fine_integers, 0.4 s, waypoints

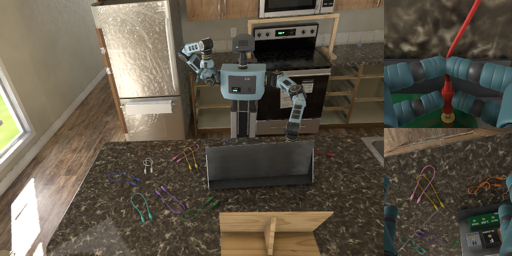R 361 -195 451, 0 0 -100, 0 100 0, 112, tips 19 -66 131, 19 66 131, -19 66 131, -19 -66 131. L 617 323 56, 1 1 -100, -23 97 0, 0, tips 19 4 108, 19 -7 108, -19 -10 106, -19 10 107. Base. Camera 1970 147 1146, -81 -24 -54, -23 97 -8
36135,-19515,45076,28,31407,10,11170,1858,-6584,13116,1857,6568,13122,-1857,6568,13122,-1857,-6569,13122,61655,32254,5588,-3561,31105,66,0,1857,412,10799,1857,-694,10836,-1857,-1011,10636,-1857,1028,10651,0,0,0

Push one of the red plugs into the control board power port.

36181,-19556,45041,28,31418,14,11170,1858,-6583,13117,1857,6567,13123,-1857,6567,13122,-1857,-6567,13123,63144,32633,5985,-3559,31067,83,0,1857,-950,9555,1857,1324,8842,-1857,703,9098,-1857,-702,9098,-8,-19,-3
